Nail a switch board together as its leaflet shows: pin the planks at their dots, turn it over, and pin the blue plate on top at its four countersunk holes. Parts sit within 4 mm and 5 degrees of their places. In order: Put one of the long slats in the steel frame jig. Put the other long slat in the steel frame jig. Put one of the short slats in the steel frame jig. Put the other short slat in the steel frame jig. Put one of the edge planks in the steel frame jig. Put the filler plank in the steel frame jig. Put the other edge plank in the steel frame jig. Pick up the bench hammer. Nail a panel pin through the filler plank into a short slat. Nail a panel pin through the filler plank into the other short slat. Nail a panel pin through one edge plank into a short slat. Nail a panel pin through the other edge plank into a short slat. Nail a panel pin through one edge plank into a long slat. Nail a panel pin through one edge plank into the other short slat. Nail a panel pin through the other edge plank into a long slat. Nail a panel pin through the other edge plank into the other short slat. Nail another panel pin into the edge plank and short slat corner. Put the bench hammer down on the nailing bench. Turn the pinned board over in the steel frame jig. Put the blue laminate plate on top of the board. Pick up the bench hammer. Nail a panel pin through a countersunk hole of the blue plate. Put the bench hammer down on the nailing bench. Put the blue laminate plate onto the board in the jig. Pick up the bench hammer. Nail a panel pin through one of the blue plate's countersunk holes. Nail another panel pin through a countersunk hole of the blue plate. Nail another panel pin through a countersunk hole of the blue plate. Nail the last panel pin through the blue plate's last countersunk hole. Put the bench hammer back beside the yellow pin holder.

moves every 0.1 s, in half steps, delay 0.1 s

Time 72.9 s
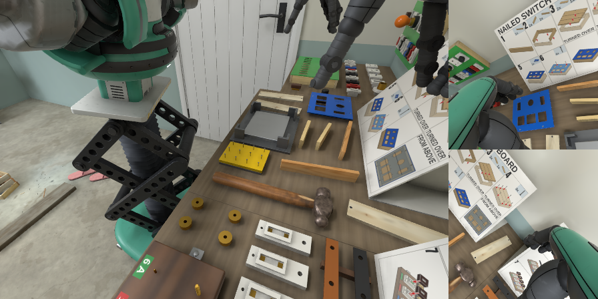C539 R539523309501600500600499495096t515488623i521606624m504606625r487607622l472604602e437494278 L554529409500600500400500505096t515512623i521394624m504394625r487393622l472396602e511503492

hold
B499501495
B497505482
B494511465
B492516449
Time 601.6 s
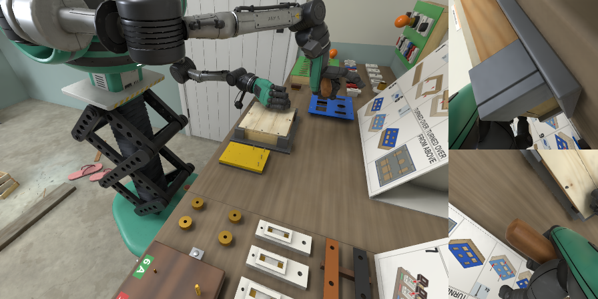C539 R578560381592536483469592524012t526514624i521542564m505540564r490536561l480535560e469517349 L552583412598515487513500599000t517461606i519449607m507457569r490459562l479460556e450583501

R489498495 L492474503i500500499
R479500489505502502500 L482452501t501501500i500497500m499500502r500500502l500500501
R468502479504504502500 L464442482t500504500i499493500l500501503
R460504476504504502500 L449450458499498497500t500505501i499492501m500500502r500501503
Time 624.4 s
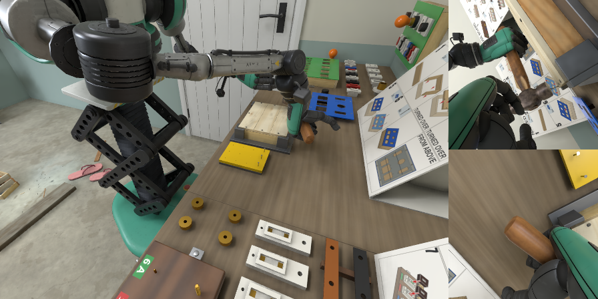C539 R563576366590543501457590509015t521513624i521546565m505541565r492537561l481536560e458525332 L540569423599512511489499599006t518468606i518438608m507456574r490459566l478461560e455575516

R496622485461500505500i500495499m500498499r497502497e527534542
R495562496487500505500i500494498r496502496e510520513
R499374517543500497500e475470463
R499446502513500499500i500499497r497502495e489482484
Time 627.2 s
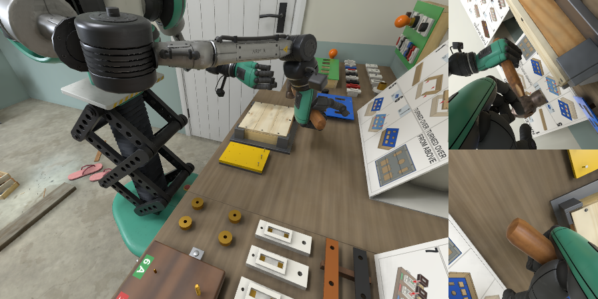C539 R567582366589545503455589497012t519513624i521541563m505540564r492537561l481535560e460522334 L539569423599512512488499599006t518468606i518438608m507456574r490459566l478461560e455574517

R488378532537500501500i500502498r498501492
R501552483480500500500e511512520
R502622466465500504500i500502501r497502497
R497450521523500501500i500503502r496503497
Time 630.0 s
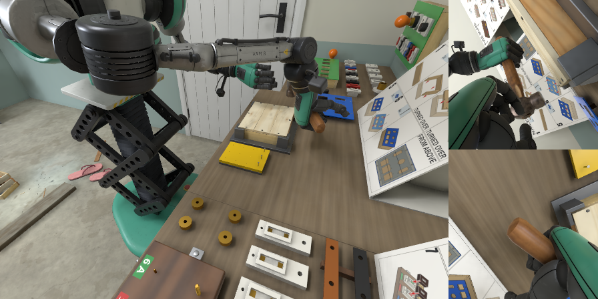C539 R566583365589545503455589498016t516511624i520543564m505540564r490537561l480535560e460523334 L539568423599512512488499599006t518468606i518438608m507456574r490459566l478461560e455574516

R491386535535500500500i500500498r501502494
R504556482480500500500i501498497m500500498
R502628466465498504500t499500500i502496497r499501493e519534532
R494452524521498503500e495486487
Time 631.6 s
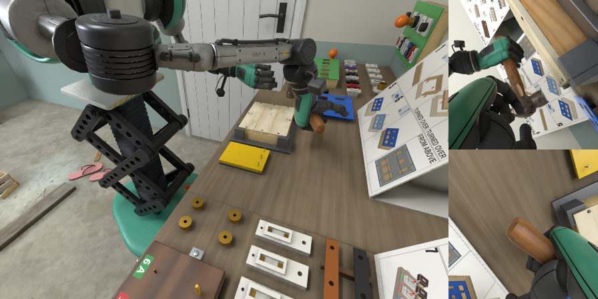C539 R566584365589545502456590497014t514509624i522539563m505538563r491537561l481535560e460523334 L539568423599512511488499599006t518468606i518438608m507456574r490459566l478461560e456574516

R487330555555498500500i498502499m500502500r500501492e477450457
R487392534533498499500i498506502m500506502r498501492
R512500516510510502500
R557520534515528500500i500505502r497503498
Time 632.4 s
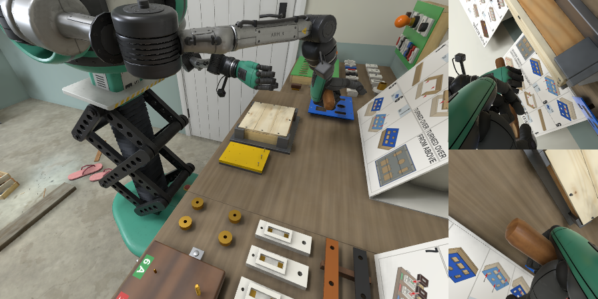C539 R579565379591541495463586535020t513507624i521545565m505541565r489537562l480535560e467521345 L540569423599512512488499599006t518468606i518438608m507456574r490459566l478461560e455574516

Ri501494497m500496496r499501494
R499500502506500501500
hold
hold
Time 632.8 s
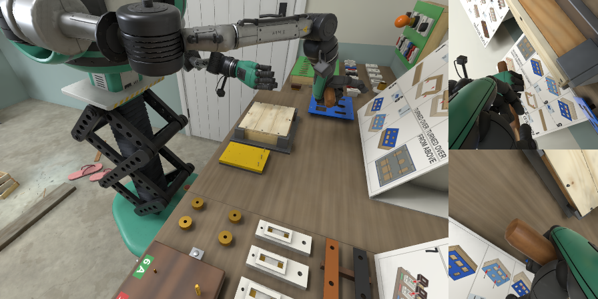C539 R580565380591541494464586537014t514508624i521539563m506537562r489537561l480535560e468521348 L540569423599512511489499599006t518468606i518438608m507456574r490459566l478461560e455574516

hold
hold
R496496500
R494496499
hold
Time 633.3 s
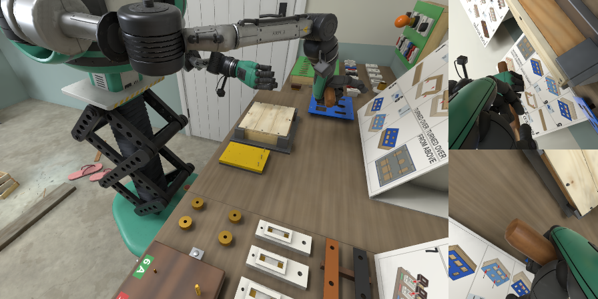C539 R580565380591540494464586537014t514509624i521538562m506536562r489537561l480535560e468521349 L540569423599512511489499599006t518468606i518438608m507456574r490459566l478461560e455574517

hold
hold
B497502500
B490509499
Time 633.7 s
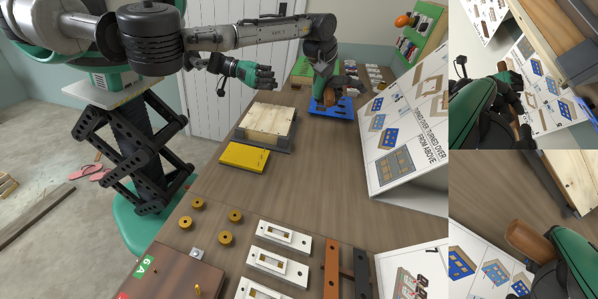C539 R579565380591540494464586537013t514509624i521538562m506536562r489537561l480535560e468521348 L540569423599512511489499599006t518468606i518438608m507456574r490459566l478461560e455574517

B481518499
B475524499
B474524499
B478520498
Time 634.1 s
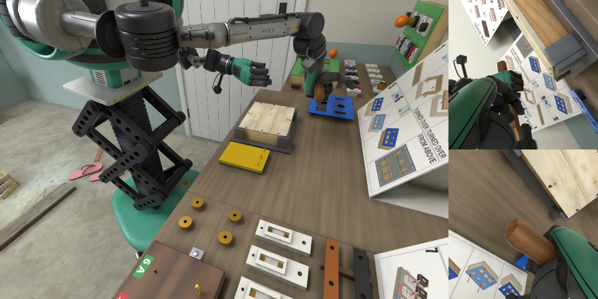C539 R575565390591541494464586537013t514509624i521538562m506536562r489537561l480535560e464521356 L536569432599512511489499599006t518468606i518438608m507456574r490459566l478461560e452574524

B487511499
hold
hold
hold
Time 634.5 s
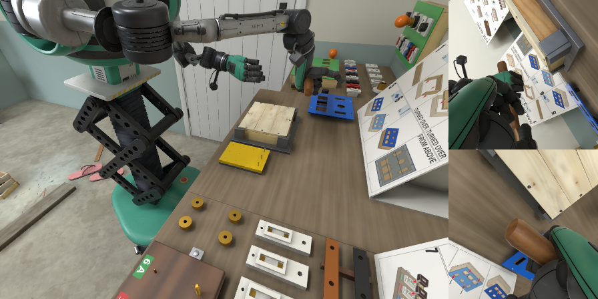C539 R572565395591540493465586537014t514508624i521538562m506536562r489537561l480535560e461521363 L533569437599512511489500599006t518468606i518438608m507456574r490459566l478461560e449574532

hold
hold
hold
hold
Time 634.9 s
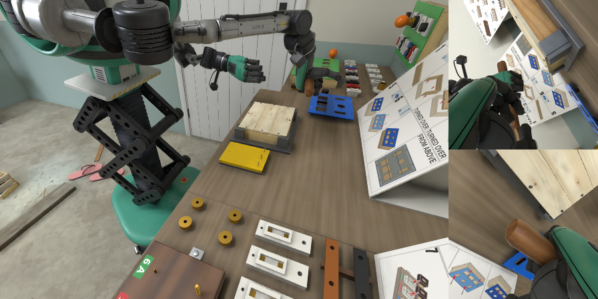C539 R572565395591540493465586537014t514508624i521538562m505536562r489537561l480535560e461521363 L533569438599512511489500599006t518468606i518438608m507456574r490459566l478461560e449574531

hold
hold
hold
R482500496507506505500 L498496499504506495500
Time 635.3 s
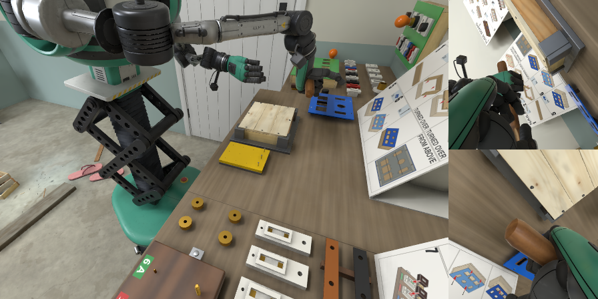C539 R572565395591541493465586538013t514509624i521538562m505536562r489537561l480535560e461521363 L533569437599512511489499599006t518468606i518438608m507456574r490459566l478461560e449574531

R463504490514512508500 L499496497511514490500
R444506482525516513500 L502494496518522484500
R434506480532520516500 L502492495520524480500
R431506479533522519500 L502492495521526481500
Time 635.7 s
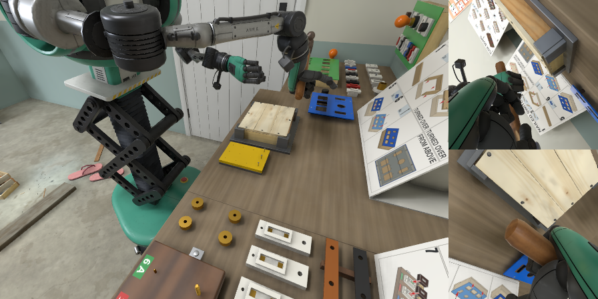C539 R564567392588547490463580548013t514509624i521538562m506536562r489537561l480535560e458522357 L533568436600503501499491600006t518468606i518438608m507456574r490459566l478461560e452571536

R431504479533522519500 L502492495521528481500
R429506478534522517500 L503492497522528479500
R429506478534522517500 L503492497522528479500
R429508478533522519500e449514447 L504492495521528481500
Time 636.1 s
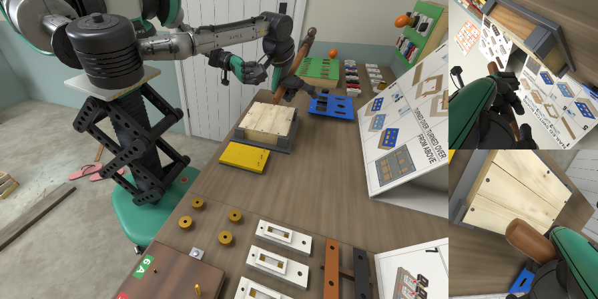C539 R550569388580559487464564568014t514508624i521538562m506536562r489537561l480535560e450525345 L534566435598491482516475596006t518468606i518438608m507456574r490459566l478461560e459562543

R431506479533522519500e447512451 L504490495521528481500
R431506479534522517500e444514454 L504490495521526481500
R431506479534522517500 L506490496522526479500
R429506478534522517500 L506490496522528479500
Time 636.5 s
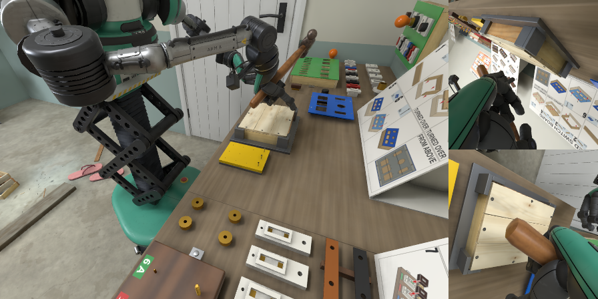C539 R536571383570571488469544584013t514509624i521538562m506536562r489537561l480535560e440527336 L535564433591482462528458586006t518468606i518438608m507456574r490459566l478461560e466551549

R429508478532522516500 L504490495521528481500
R432506477532522516500 L505490493521528481500
R432506477532522516500 L505490493521528481500
R433506477530520515500 L506490496521526481500
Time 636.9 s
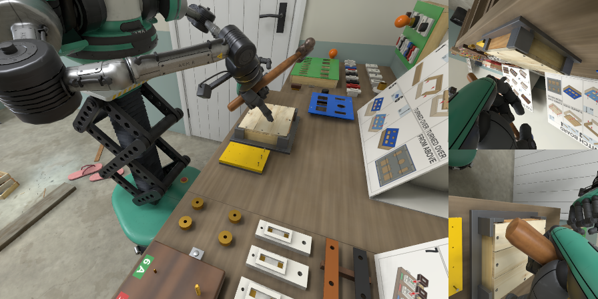C539 R522574379558581494479523595013t514509624i521538562m506536562r489537561l480535560e427530328 L535562431578477442537441572006t518468606i518438608m507456574r490459566l478461560e473539551

R435506478529520513500 L506488496520526480500
R435506478529520513500i499506502m500506503r501502496 L506488496520526480500
R432508477529522515500i498506502r502502495 L506488496521526481500
R432508477529522515500i498506502m500506503r502502494 L506486496521526481500e521464492
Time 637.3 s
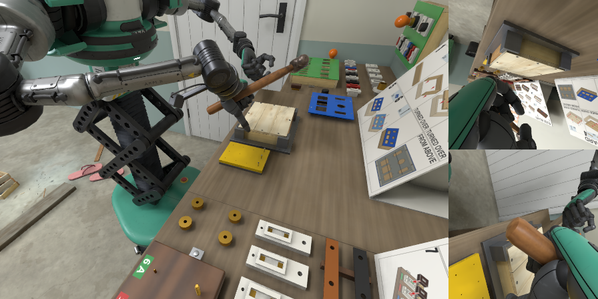C539 R508576375548587503492502600016t514509624i521541563m506539563r490537561l481535560e413532323 L536560429563477426540427556006t518468606i518438608m507456574r490459566l478461560e479528550

R432508477529522515500i499505501m500506502r501502493e420488483 L508488497521528481500
R430508476529520513500i500502500m500503500r500501492e421482487 L507490494523528482500
R430508476529520513500i501498499m500499498r498501492 L510486493522526479500
R432508477529522515500 L508486492522526479500
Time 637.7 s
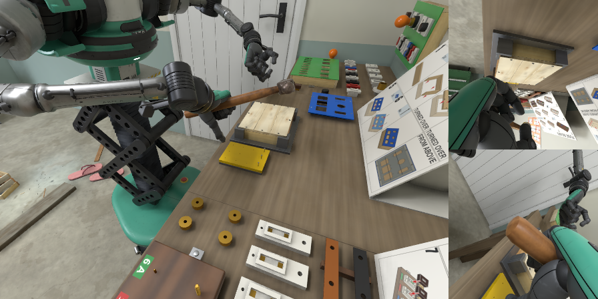C539 R494579370539591514508482598022t514508624i520546565m505545566r492536561l481535560e398530320 L537558427544482412538415536006t518468606i518438608m507456574r490459566l478461560e483523549

R432510477529522515500 L505488493521528481500
R431510474527522514500 L506486492521528481500
R431510474527522514500i501496499m500495498r499503498 L506486492521528481500
R432520477527520514500i501495499m500494497r498503498 L506484492522526479500
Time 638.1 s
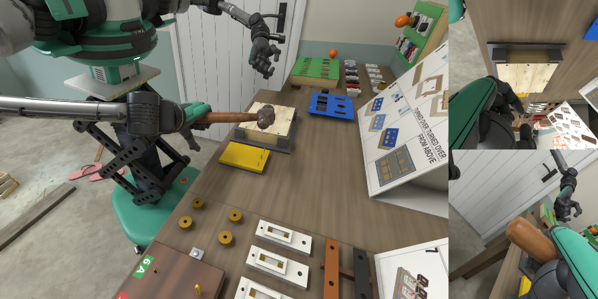C539 R480581366531591527527465590020t514508624i520544564m506543565r491536560l481535560e383526319 L538557426524491403530406516006t518468606i518438608m507456574r490459566l478461560e487521546

R435538478525520513500i501495498m500494497 L508484492522526479500
R453568484516514507500 L508486491522526479500
R475592491508508501500i500501499m499501499r498502495 L507486490521528481500
R491600500i499505501m499505501r498502494 L507486490521528481500
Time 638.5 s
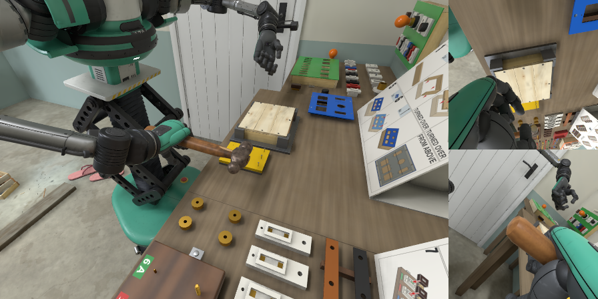C539 R468592362526589538541454579013t514509624i521538562m506536562r490537562l481535560e375522320 L538554424505505400517402496006t518468606i518438608m507456574r490459566l478461560e491520541

R497590501 L507486490521526481500
R498568499 L507486490522526479500
R498546499 L505486489522526479500
R500522500 L505484489520528478500
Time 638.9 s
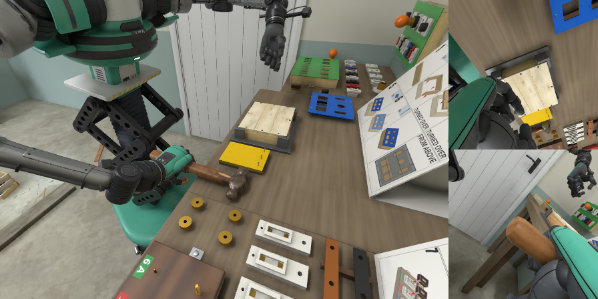C539 R468609362526588540541453578017t514509624i520543564m505540564r490537561l480535560e379532321 L539552422488520403501402479006t518468606i518438608m507456574r490459566l478461560e497519535

Ri500499499m501500500r501502497 L505486489520528480500
Ri501498499m502500500r501503495 L507488488521526483500e522478464
Ri501498498m503500499r502502495e503492497 L506488487521522483500
R497500501499500502500i501498498r501502494 L504488491515518485500
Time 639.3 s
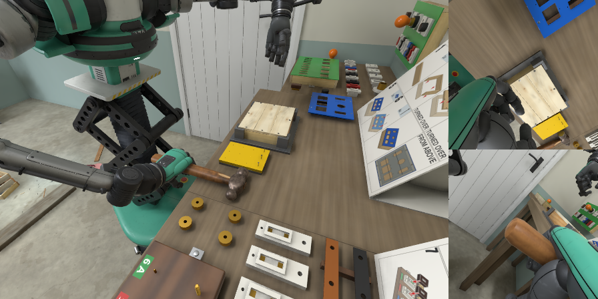C539 R468611362528588538540454579017t514509624i521541564m506540564r491537561l481535560e380533321 L540551420474536410484407467006t518468606i518438608m507456574r490459566l478461560e501516527

Ri500499497r500501493 L501490494511514490500
Ri499501498m498501499r499501492 L499496497507508494500
hold
hold
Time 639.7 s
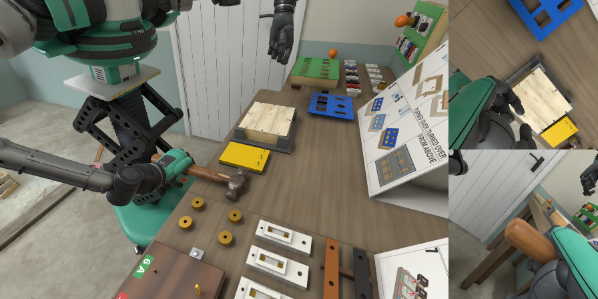C539 R468611362527589538540454579016t514509624i521540563m506540564r491537561l481535560e380532321 L540549419469544416474411463006t518468606i518438608m507456574r490459566l478461560e504513523

Ri500502501m499500500r499502498
Ri500503502r499503497
Rt516496500i500498504m500499507r500499507l502501507
Rt517496500i501497503m501501508r500500508l502502507
Rt517497499m502501509r500501508l502502508
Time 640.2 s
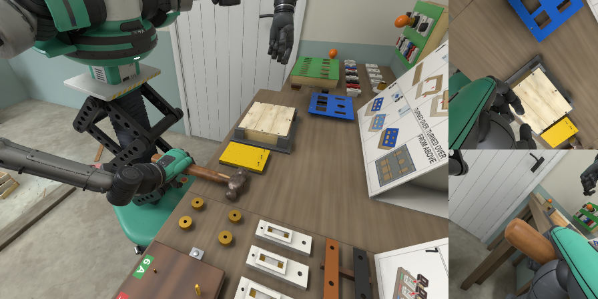C539 R468611362527589538540454579018t517508624i520542566m505540566r490537563l481535561e380532321 L540549419469544416474411463006t518468606i518438608m507456574r490459566l478461560e504512523

Rt512498498i501497502m501502509r500502509l501503508
R500502500t504499499i500497503r500500507l501503508
Rt495500500m499499505r500499505l500504508
Rt492499501i499498503m499498504r500498503l500503507
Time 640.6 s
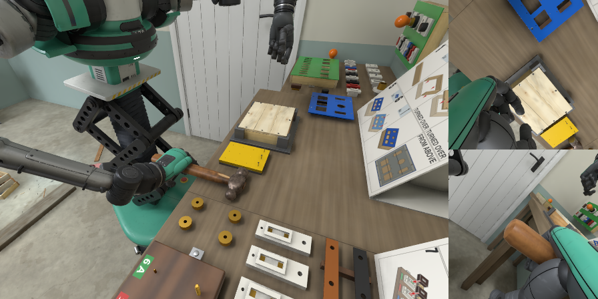C539 R468611362527589537540454579020t536504623i521537569m507541578r491538574l480537573e380532321 L540549419469544416474411463006t518468606i518438608m507456574r490459566l478461560e504512523

Ri499498504m499498504r500497503l501501504
Rm500498504r500498503l503498502
Ri500498504m500499504r500498504l503497501
Ri500498504m500499504r500499504l503497501
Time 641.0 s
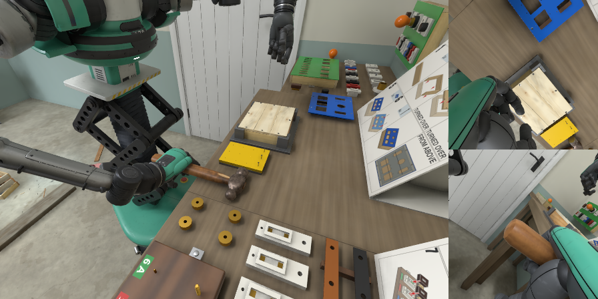C539 R468611362527589537540454579018t528503624i520534574m506538584r491535580l480538580e380532321 L540549419469544416474411463006t518468606i518438608m507456574r490459566l478461560e504512523

Rt499501500m500499505r500499504l503499502
Ri499498504m500499504r500499505l502499503
Rt491508501i500501515m500506516r499506516l499507514
Rt488512500i501533543m498541536r495540537l494557524
Rt488512500i501547543r496538531l494551521
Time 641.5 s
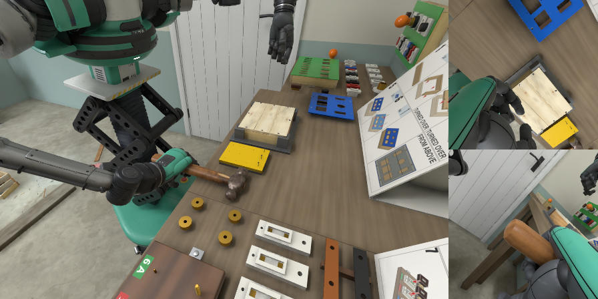C539 R468611362527589537540454579014t523507624i520532588m506541599r490537594l478540593e380532321 L540549419469544416474411463006t518468606i518438608m507456574r490459566l478461560e504512523

Rt493509499i500536525l497534506
Ri500520505m501512503r500515504l500505499
Ri500508501r501510502l500498500
Rt498500499
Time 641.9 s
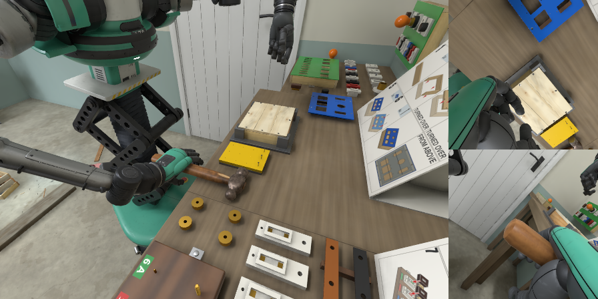C539 R468611362527589537540454579044t513518624i521576624m504579625r487576621l472585609e380532321 L540549419469544416474411463006t518468606i518438608m507456574r490459566l478461560e504512523

Rt499499500
R500500500t500498500r500501500
R494488493495496507500t501497501
R486470483487490514500t501497501
